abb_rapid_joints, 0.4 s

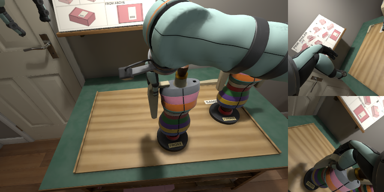R joints 111 29 -61 101 103 -107 102, 464 107 299, 1 0 -100, 89 45 1, 21, tips 13 22 104, 18 56 105, 4 56 105. L joints 85 113 -25 110 137 -100 58, 421 368 471, 18 -2 -98, -98 9 -18, 52, tips 12 -7 104, 18 -72 106, 3 -71 105. Torso joints 176. Base. Head 18 31. Camera 190 30 538, 68 26 -68, 30 -95 -6
T_ROB_R: MoveAbsJ [111.3,28.9,-60.7,100.9,102.5,-107.0,102.3], vmax, fine, tool0;
T_ROB_R: g_MoveTo 20.8;
T_ROB_R: Set_thumb [13.0,22.2,104.5];
T_ROB_R: Set_index [17.9,55.6,105.2];
T_ROB_R: Set_middle [3.9,55.7,105.5];
T_ROB_L: MoveAbsJ [84.7,113.3,-25.2,109.6,137.4,-99.6,58.0], vmax, fine, tool0;
T_ROB_L: g_MoveTo 51.8;
T_ROB_L: Set_thumb [12.5,-7.0,104.4];
T_ROB_L: Set_index [17.5,-71.6,105.5];
T_ROB_L: Set_middle [3.1,-71.0,105.2];
Set_torso [176.4];
Set_base [0.0,0.0,0.0];
Set_head [18.1,31.5];

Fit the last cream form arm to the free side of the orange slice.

T_ROB_R: g_MoveTo 38.4;
T_ROB_R: Set_thumb [13.0,14.0,104.5];
T_ROB_R: Set_index [17.9,64.2,105.2];
T_ROB_R: Set_middle [3.9,64.4,105.3];
T_ROB_L: g_MoveTo 52.2;
T_ROB_L: Set_thumb [12.6,-6.9,104.4];
T_ROB_L: Set_index [17.5,-72.0,105.4];
T_ROB_L: Set_middle [3.1,-71.2,105.3];
Set_base [0.1,0.1,0.0];
Set_head [18.0,31.5];
